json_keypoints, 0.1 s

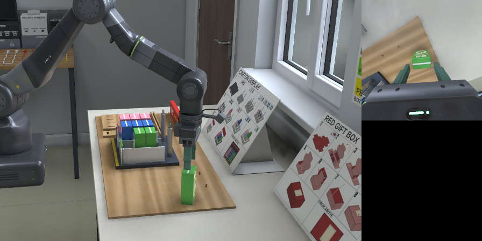R 601 -301 944, 0 0 -100, -39 -92 0, 63. Base. Camera 285 -1617 1575, 20 92 -35, 98 -20 2
{"arm": {"points": [601.0, -301.8, 1063.5, 617.5, -263.0, 943.7, 585.2, -339.8, 943.4]}, "base": [0.0, 0.0, 0.000]}

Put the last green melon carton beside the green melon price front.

{"arm": {"points": [601.0, -300.7, 1055.6, 617.1, -261.7, 935.8, 585.5, -338.8, 935.4]}, "base": [0.0, -0.1, 0.000]}
